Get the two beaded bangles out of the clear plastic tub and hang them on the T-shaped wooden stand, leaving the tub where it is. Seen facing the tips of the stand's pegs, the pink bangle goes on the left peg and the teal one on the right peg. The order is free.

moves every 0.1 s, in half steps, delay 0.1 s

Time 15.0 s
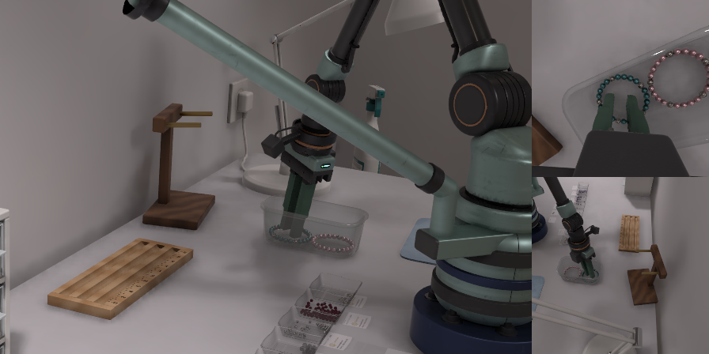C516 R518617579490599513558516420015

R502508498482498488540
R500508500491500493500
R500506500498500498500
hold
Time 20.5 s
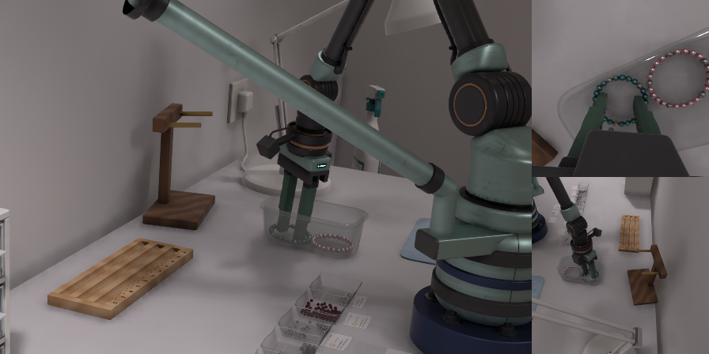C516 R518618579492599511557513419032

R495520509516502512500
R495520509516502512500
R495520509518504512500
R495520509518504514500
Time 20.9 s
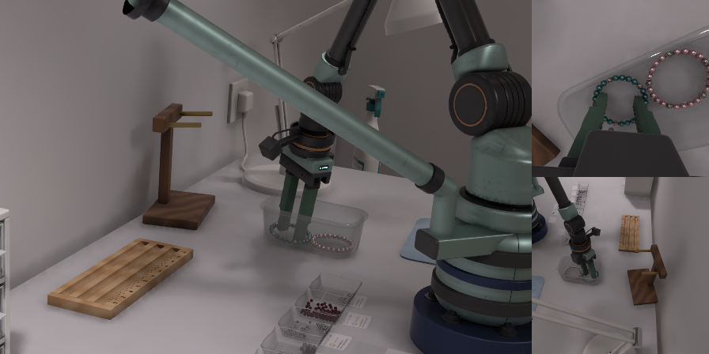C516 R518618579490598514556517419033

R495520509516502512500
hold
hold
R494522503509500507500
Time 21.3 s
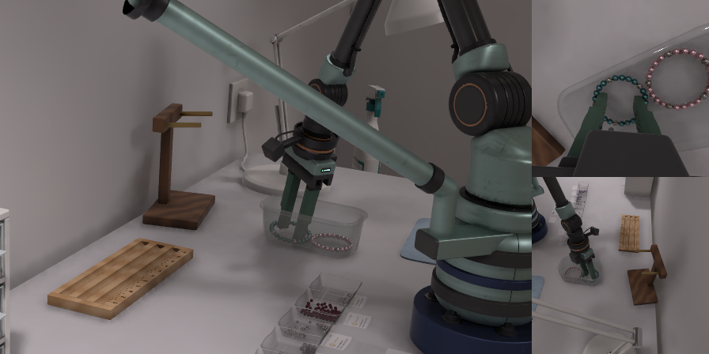C516 R518618579487597518555522419033

hold
hold
hold
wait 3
R496518500511502509500
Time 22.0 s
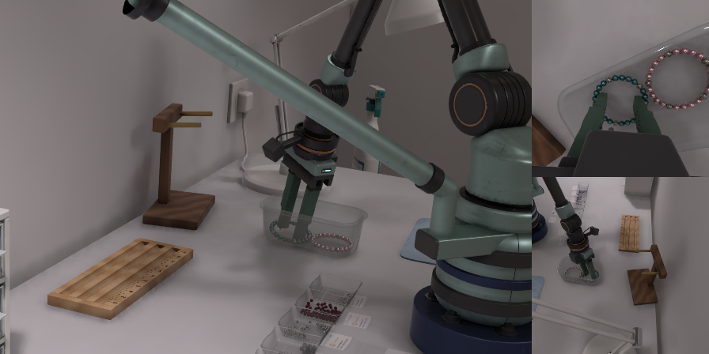C516 R518618579487597519554523419033

R498514500516502512500
R500512498518504514500
R500510496518504514500
R502508496516504512500
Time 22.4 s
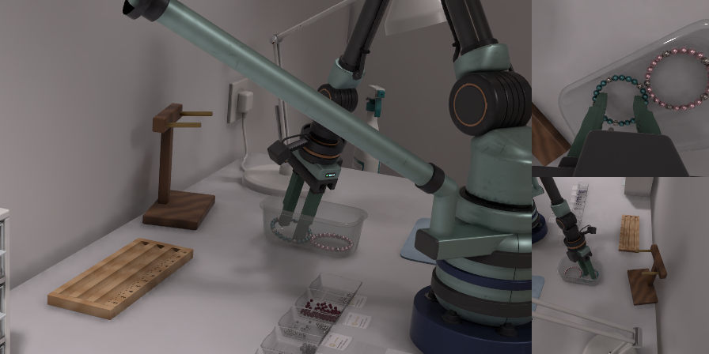C516 R518617579481594527551533420033

R502506496514504512500
R501508494
hold
hold
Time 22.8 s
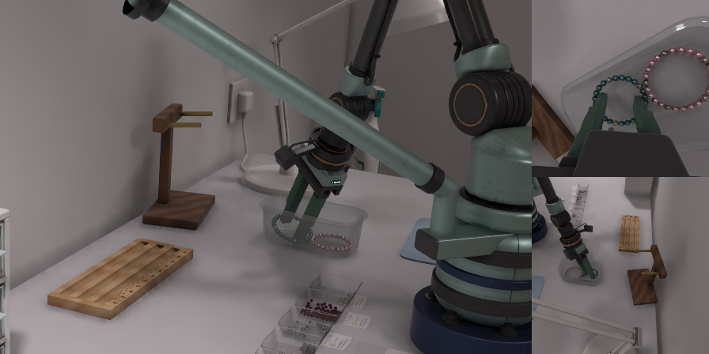C516 R518616579476591534547542422033

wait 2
R502498496504494498500
R502482496507484495500
R498452498513470492500
R498428498516458486500
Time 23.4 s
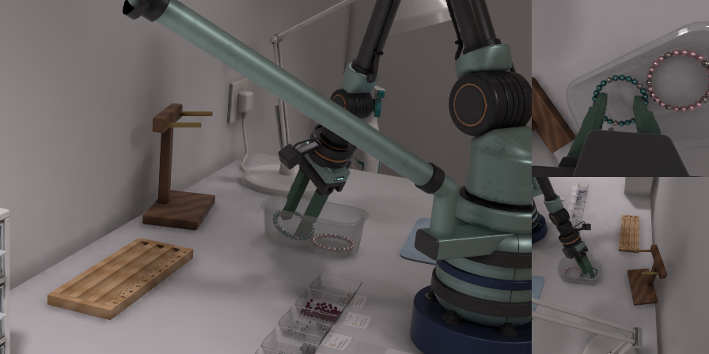C516 R519613579475590535555543429033

R498416502518452484500
R497416504522450483500
R488430516529450486500
R477450527533452488500
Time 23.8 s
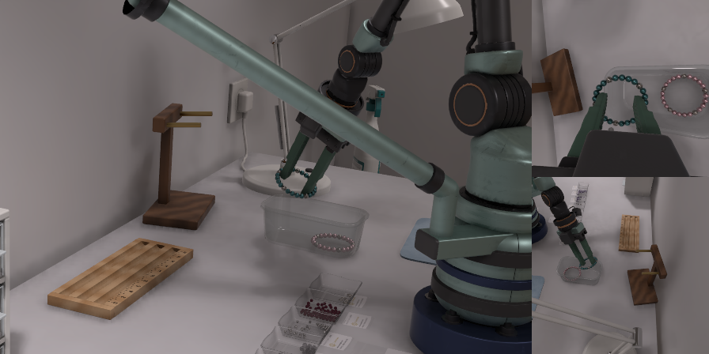C516 R518595580472587540581544461033

R464466539537456493500
R457478547544462497500
R456486552546464497500
R454486552548466494500
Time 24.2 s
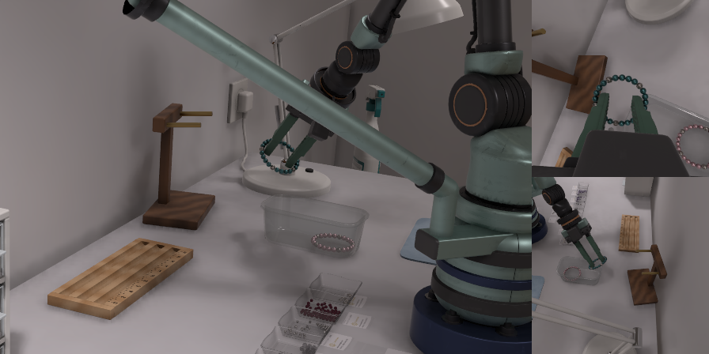C516 R510589589461574554589545503028

R454486552547468492500
R454486550549470492500
R454486550551472492500
R456486550553476490500
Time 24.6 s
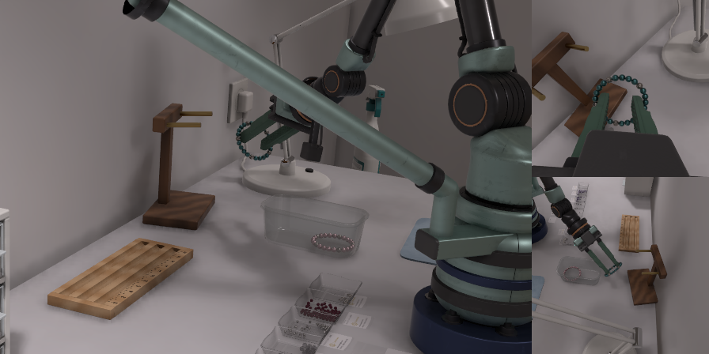C516 R499586600450554567586532539028

R456486550551480490500
R459486545549484488500
R470488534537488492500
R481494522524494495500
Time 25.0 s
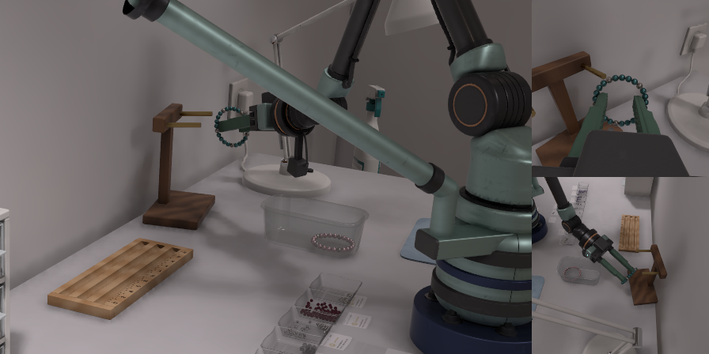C516 R489583611442530576580504560032

R491498511512498497500
hold
R500498500500500500500
hold
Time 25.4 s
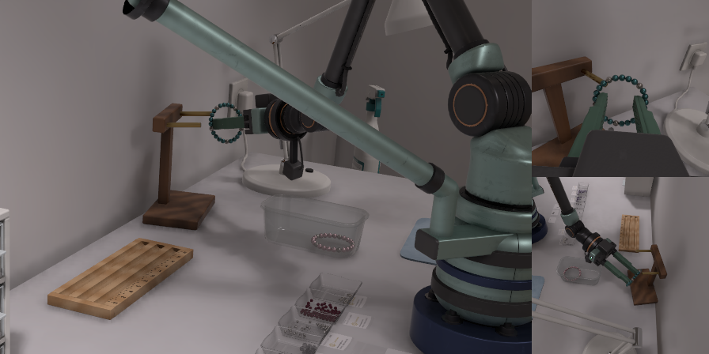C516 R488582612441527577579500561032

hold
hold
R490502499500498500500
R478504501
R466504502500494500500
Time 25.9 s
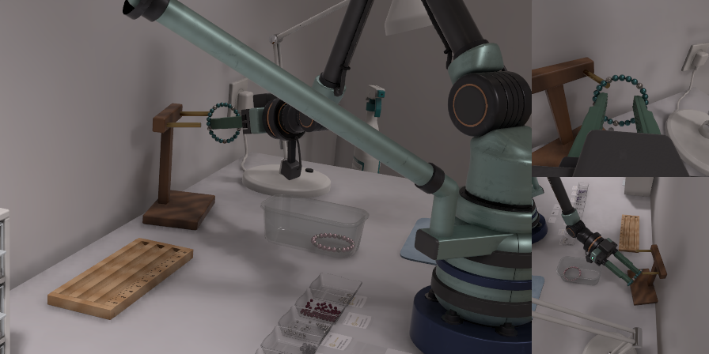C516 R486583612440527576579500562032

R456506501500494500500
R462508501500494500500
R476510499500496500490
R488508499500498500490
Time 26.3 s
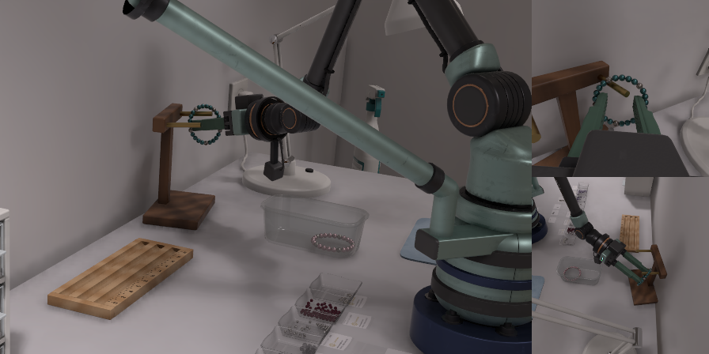C516 R479584613438527574576500565032

R496506498500500500490
R500504498500500500490
hold
hold
